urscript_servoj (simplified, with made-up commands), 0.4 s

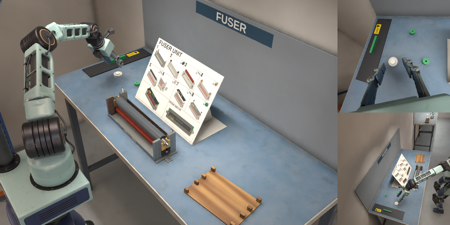R joints -71 64 -41 60 35 36 10, 566 584 100, 48 26 -84, 44 -90 -3, 60. Torso joints 389. Base. Camera -149 -879 1013, 46 65 -61, 81 -59 -2
servoj([-1.2338, 1.1191, -0.7165, 1.0406, 0.6095, 0.6196, 0.1793])
rq_move(145)
set_torso([0.389])
set_base([0.000, 0.000, 0.0000])

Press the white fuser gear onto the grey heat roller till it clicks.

servoj([-1.1953, 1.1874, -0.6769, 0.9881, 0.6486, 0.5486, 0.0625])
set_base([0.000, 0.000, 0.0001])
